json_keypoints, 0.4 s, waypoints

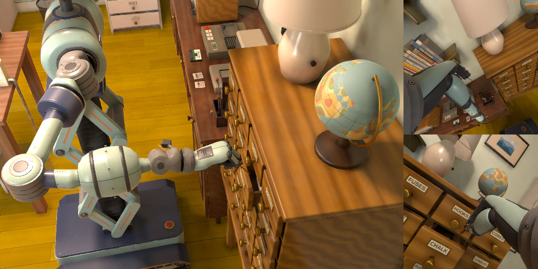R 457 -547 1139, 67 -1 -74, 74 -2 67, 0, tips 15 40 124, 18 51 126, 6 45 63, -10 43 55. L 378 -67 1436, 0 0 -100, -100 0 0, 96, tips 15 12 123, 21 -106 124, 4 -106 125, -13 -107 122. Camera 242 -1249 1994, 12 69 -71, 98 -20 -3
{"right": {"points": [376.7, -546.0, 1227.6, 449.8, -547.0, 1131.9, 464.7, -547.5, 1145.4], "thumb": [15.2, 40.2, 124.1], "index": [18.4, 51.4, 125.8], "middle": [6.2, 44.7, 62.6], "ring": [-10.1, 43.2, 55.3]}, "left": {"points": [378.1, -67.2, 1555.9, 320.1, -66.9, 1435.9, 436.1, -66.9, 1435.9], "thumb": [15.0, 12.0, 123.1], "index": [21.1, -105.6, 124.2], "middle": [4.0, -106.2, 125.3], "ring": [-12.6, -106.9, 121.5]}}

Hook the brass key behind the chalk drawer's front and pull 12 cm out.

{"right": {"points": [388.4, -544.1, 1217.2, 456.2, -547.8, 1117.7, 471.7, -548.4, 1130.3], "thumb": [19.7, 56.3, 118.1], "index": [19.5, 34.2, 118.6], "middle": [6.2, 44.8, 62.6], "ring": [-10.1, 43.2, 55.2]}, "left": {"points": [377.6, -68.3, 1556.7, 319.7, -68.1, 1436.6, 435.7, -68.1, 1436.7]}}
